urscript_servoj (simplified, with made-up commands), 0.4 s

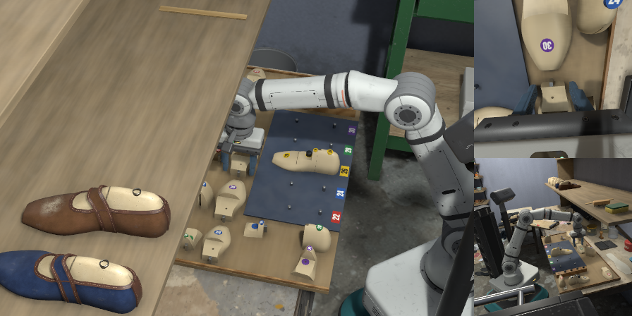R joints -48 24 83 0 73 88, 438 413 34, 0 0 -100, 65 76 0, 55. Torso joints 38. Base. Camera -676 995 1293, 64 -33 -70, -46 -89 0
servoj([-0.8307, 0.4117, 1.4497, -0.0017, 1.2793, 1.5336])
rq_move(127)
set_torso([0.038])
set_base([0.000, 0.000, 0.0000])

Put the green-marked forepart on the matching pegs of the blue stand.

servoj([-0.8308, 0.4165, 1.4666, -0.0016, 1.2578, 1.5333])
